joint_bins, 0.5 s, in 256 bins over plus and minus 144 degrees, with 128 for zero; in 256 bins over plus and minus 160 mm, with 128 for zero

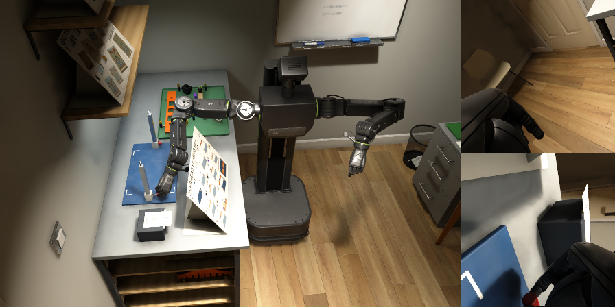R joints 47 101 -59 100 52 -48 10, 427 -640 39, -7 -61 -79, 100 -3 -7, 4, tips 13 28 105, 13 51 106, 6 38 52, -8 36 47, -18 35 43. L joints 120 69 -101 121 91 -66 28, 470 222 160, 0 0 -100, -90 45 0, 14, tips 13 -21 105, 12 -58 105, 6 -36 62, -9 -34 56, -18 -33 50. Torso joints 580. Base. Camera 1587 -360 1386, -72 3 -69, 6 100 -2

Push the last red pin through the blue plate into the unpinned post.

128 128 128 127 129 129 127 0 128 128 128 128 128 128 128 128 128 128 128 128 128 128 128 128 128 128 128 128 128 128 45 128 128 128 128 128 128 128 128 128 128 128 128 128 128 128 128 128 128 128
